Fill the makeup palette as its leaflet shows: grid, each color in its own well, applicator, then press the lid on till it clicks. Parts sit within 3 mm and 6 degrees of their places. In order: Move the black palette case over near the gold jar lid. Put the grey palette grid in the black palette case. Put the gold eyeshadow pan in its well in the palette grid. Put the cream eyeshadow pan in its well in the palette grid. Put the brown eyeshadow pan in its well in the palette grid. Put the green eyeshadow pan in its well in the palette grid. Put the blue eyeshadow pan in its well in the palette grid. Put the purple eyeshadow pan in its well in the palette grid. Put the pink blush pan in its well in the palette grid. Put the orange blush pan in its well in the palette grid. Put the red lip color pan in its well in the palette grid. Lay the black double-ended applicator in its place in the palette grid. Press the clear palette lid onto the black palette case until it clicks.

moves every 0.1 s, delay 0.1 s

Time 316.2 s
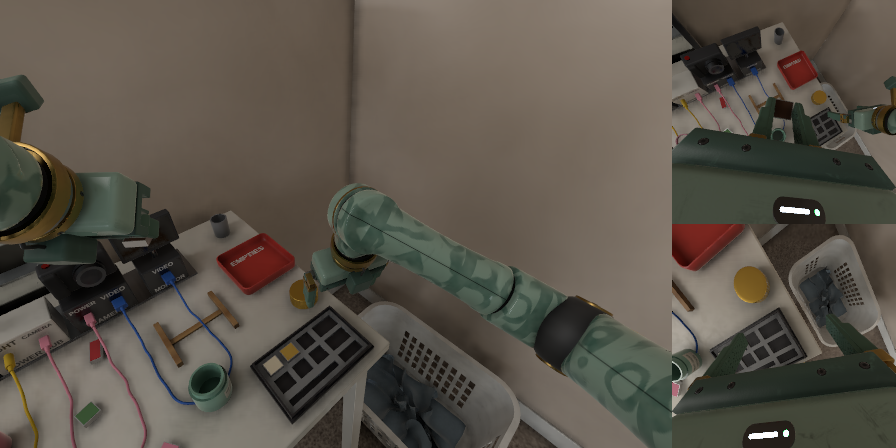C538 R504612347488596527592500540110e573585304 L445558323497576565600500505025e382540263

B507488500
B506490500
B505492500
B503494500
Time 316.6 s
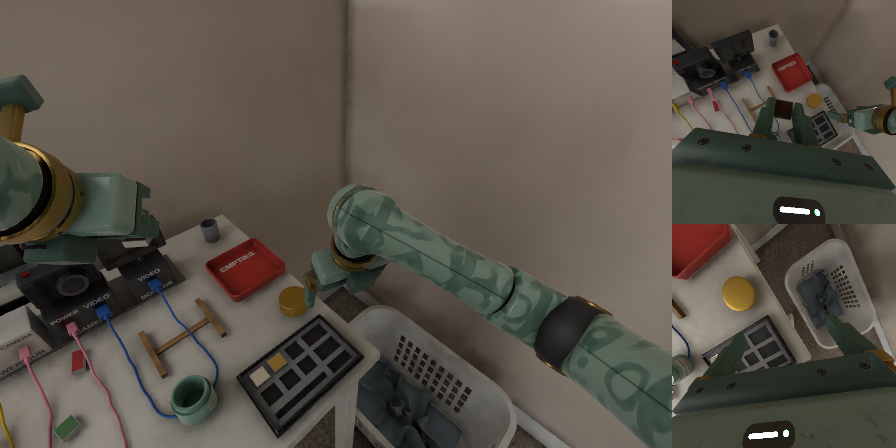C538 R504612347488596527592500540110e573585304 L445558323497576565600500505025e382540263

hold
hold
hold
hold
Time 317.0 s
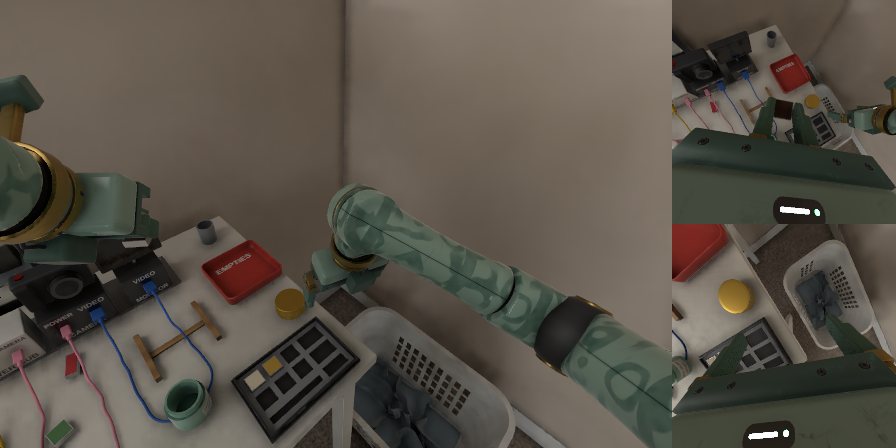C538 R504612347488596527592500540110e573585304 L445558323497576565600500505025e382540263

hold
hold
hold
L506510500500504501500
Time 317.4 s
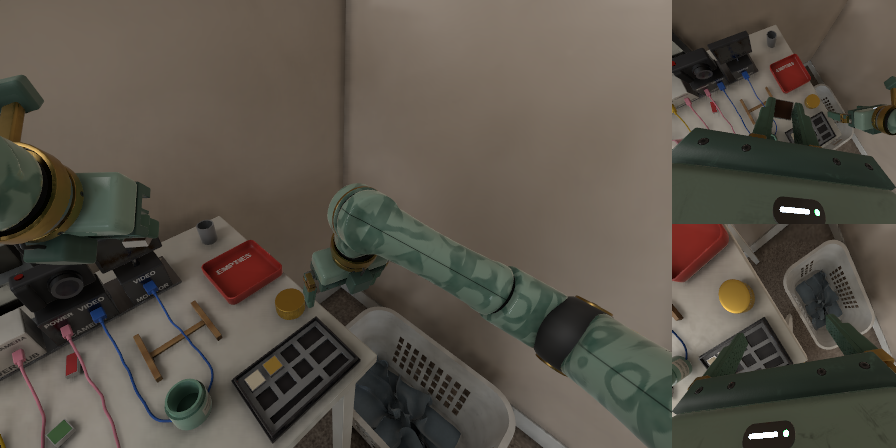C538 R504612347488596527592500540110e573585304 L445558323497576565600500505025e383540263

L514522500499509502500
L522535501498515503500
L527544502498519504500
L530550502498521505500
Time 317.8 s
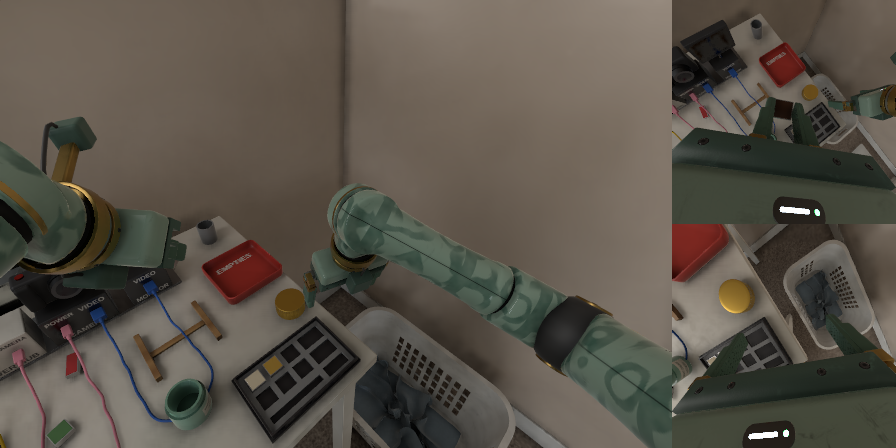C538 R504612347488596527592500540110e573585304 L452570323505577563599503489025e384547264

L532553501498522505500
L533554500498523505500
L532554500498523505500
L531554500498523504500
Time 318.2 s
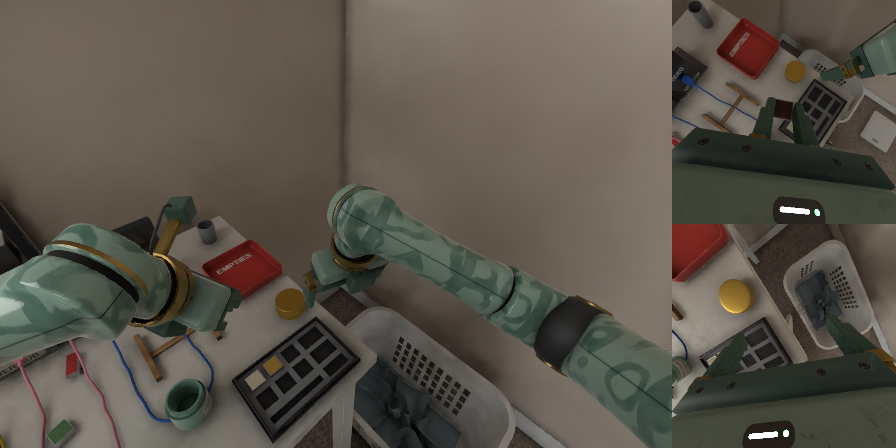C538 R504612347488596527592500540110e573585304 L465592324518580557590510457025e390564266

L530554500499522504500e517533496
L526552500499520504500e517530495
L521548500500516503500
L514538499500512502500
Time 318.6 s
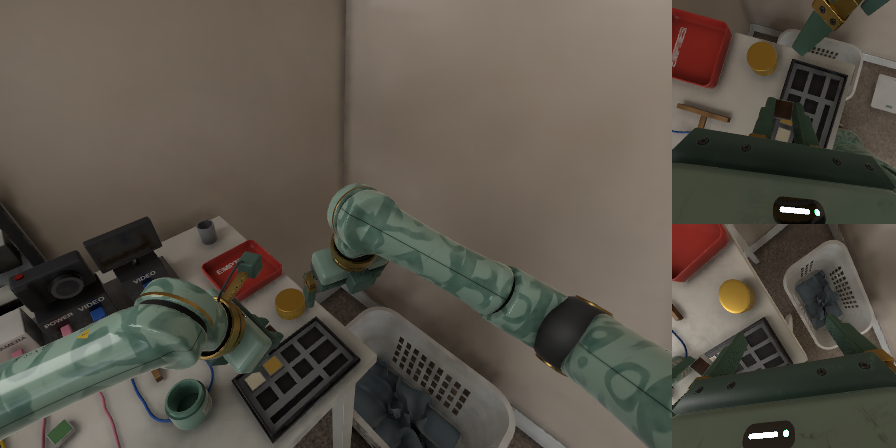C538 R504612347488596527592500540110e573585304 L477615324529583547572514432025e397578264

L508525499500507502500
L503512499500503501500
hold
hold
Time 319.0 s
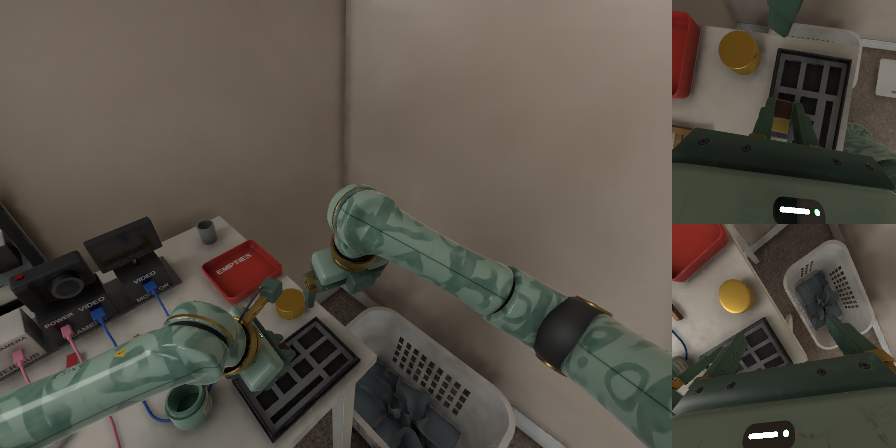C538 R504612347488596527592500540110e573585304 L480625324531584545565515426025e400583263

L500499500
hold
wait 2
L505503504
L508507507501501500500
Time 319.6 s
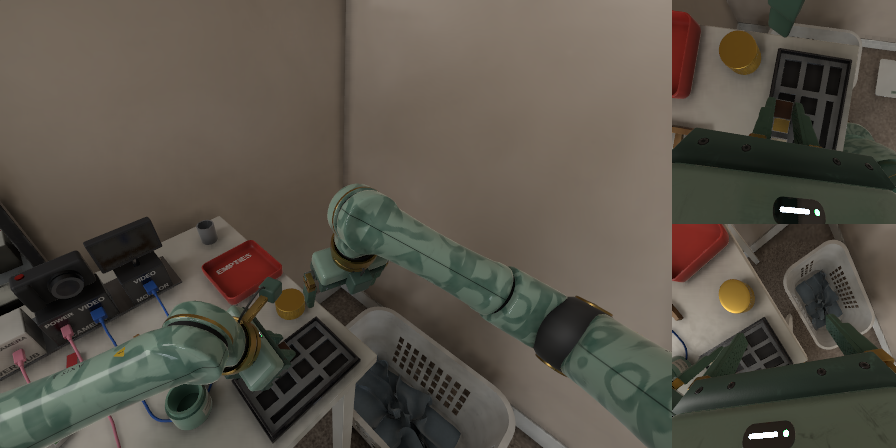C538 R504612347488596527592500540110e573585304 L481625324532584545565515426025e400583263

L506509506
L503508502
L502505499
L502502499
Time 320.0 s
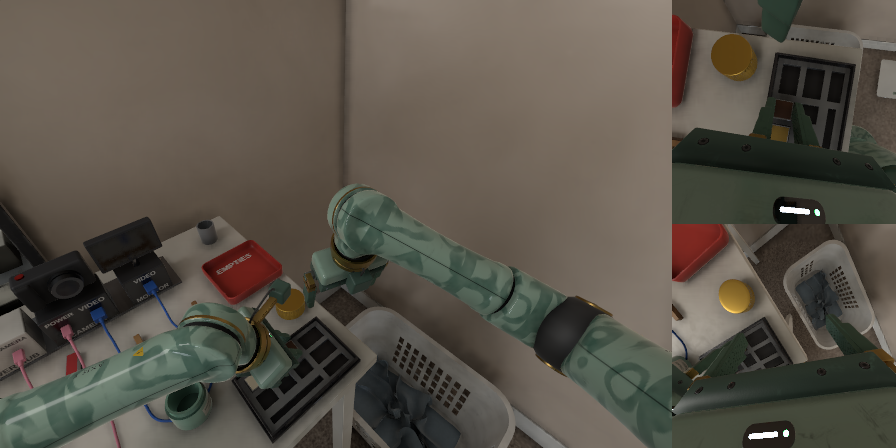C538 R504612347488596527592500540110e573585304 L483628326532583545565516425025e403585264

L503500500
L503499500
L502499499
L502500499500500499500
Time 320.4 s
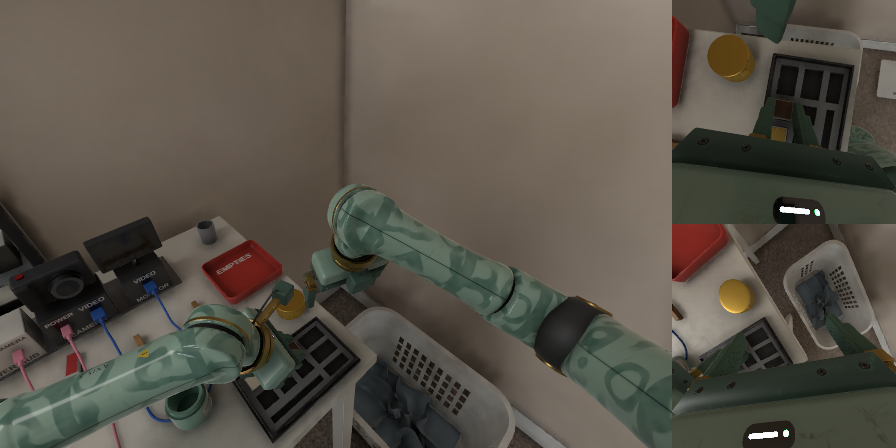C538 R504612347488596527592500540110e573585304 L484629326532583545565516425025e404585264

L501501499501500496500
L500501499503500494500
L499500499503501496500
L499500499502500498515
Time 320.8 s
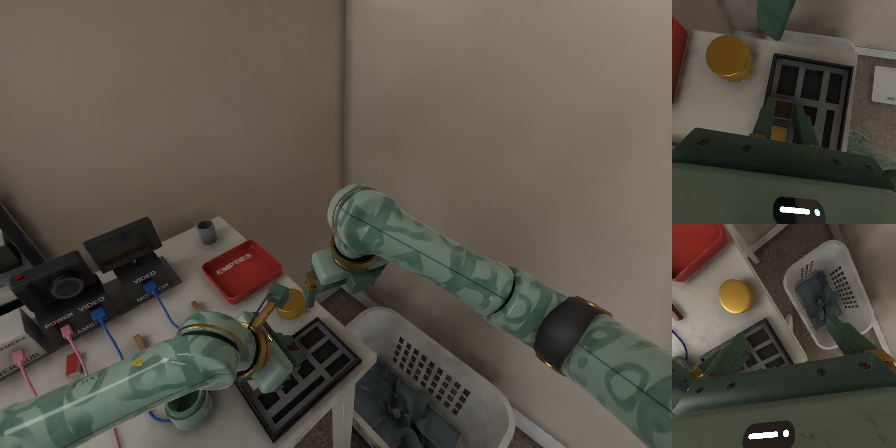C538 R504612347488596527592500540110e573585304 L484629326536580547566514426025e403586262

L500499500500500500504
hold
L500495500500500500500
L500490499
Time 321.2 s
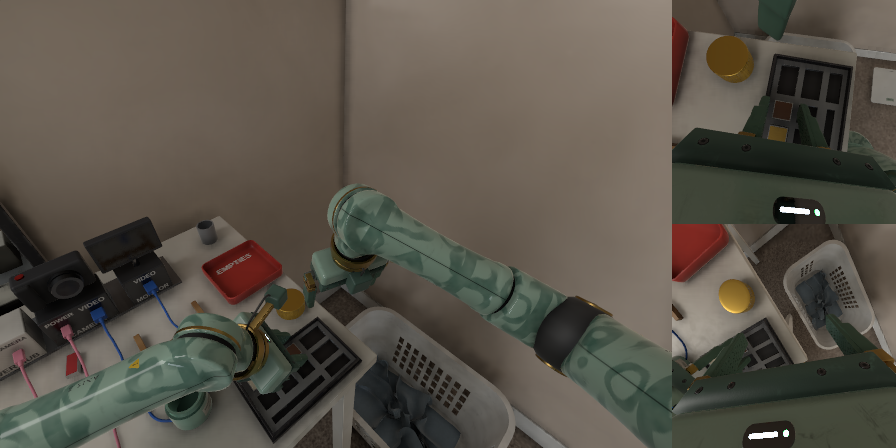C538 R504612347488596527592500540110e573585304 L484629326537580547565514426040e402587262

L500480499
L500472500
L500468500
L500469499
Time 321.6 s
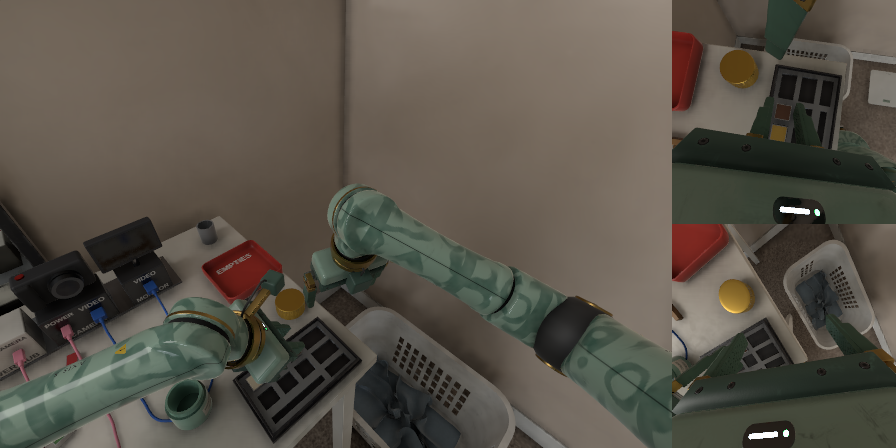C538 R504612347488596527592500540110e573585304 L484620326537580548566514426029e401583264

L500480499
hold
hold
L501499500
L500497499500499500509
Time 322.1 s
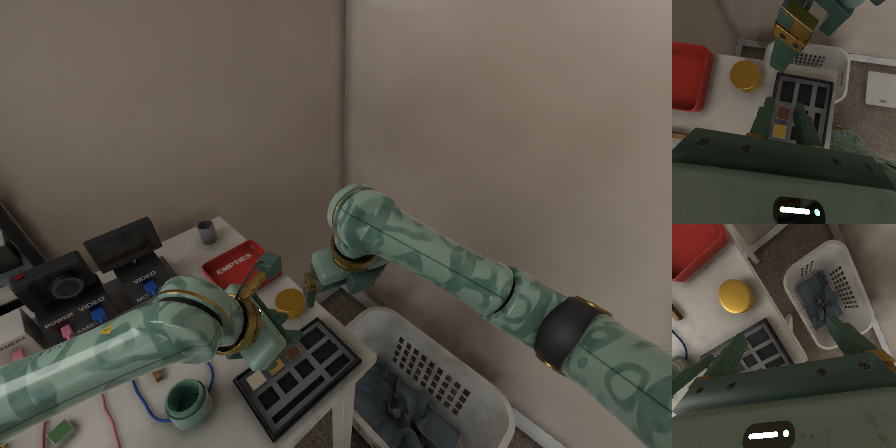C538 R504612347488596527592500540110e573585304 L484613326537580548565514426029e400579266

L494489498499494500500e499499501
L487480497498489501500
L478470494497482501500
L471463491496476501500
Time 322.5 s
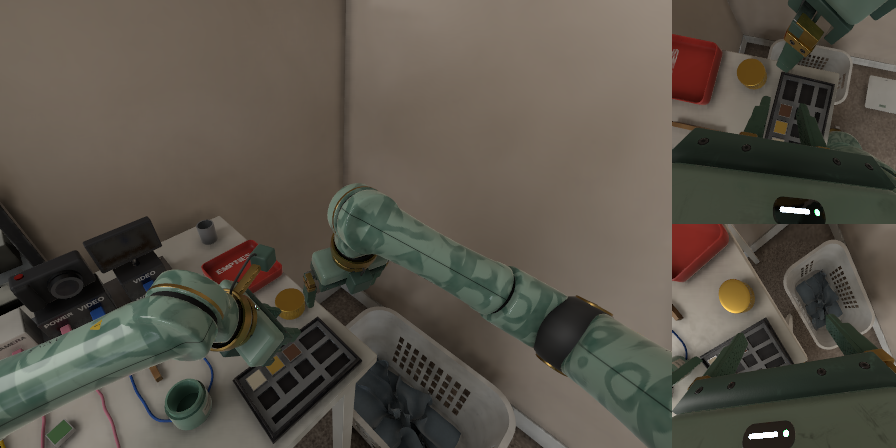C538 R504612347488596527592500540110e573585304 L481608325533581549571513431038e399577267

L464464488495473501500
L458470487494472501500
L453481485494473500500
L448488482494472500500
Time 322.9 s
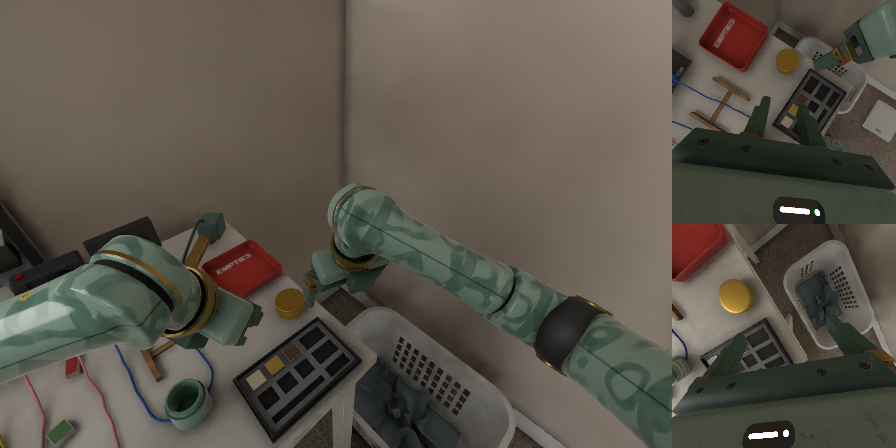C538 R504612347488596527592500540110e573585304 L467594321513584552592510461038e393565268

L444495480494472500500
L443499479494472499500
L442501478494472498500
L442501478494472498500
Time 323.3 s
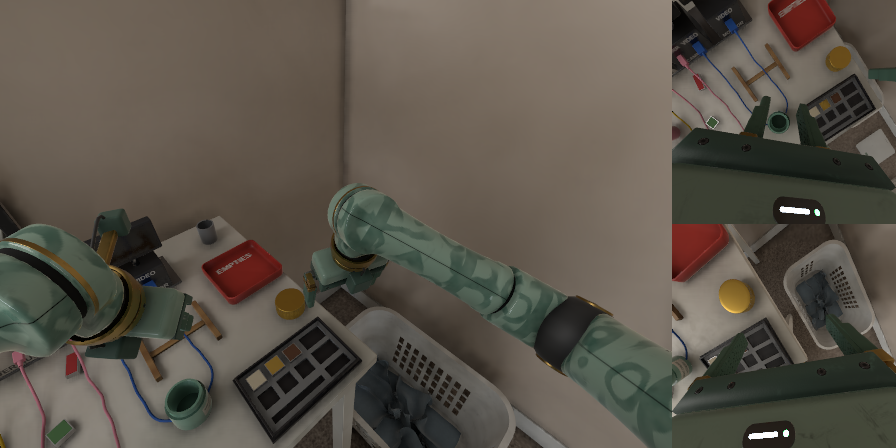C538 R504612347488596527592500540110e573585304 L444591313494588547600507500038e381555259

L444502479495472497500
L446506480495472497500
L452519482495472497500
L460532484496472496500
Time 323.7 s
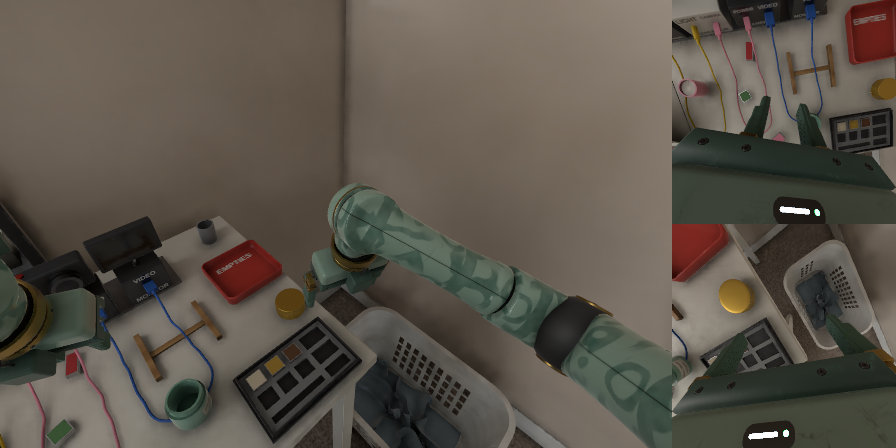C538 R504612347488596527592500540110e573585304 L420593305482592535592504539038e371550244

L469545487497473496500
L476552489498476496500
L481553491499478496500
L484549492499480497500
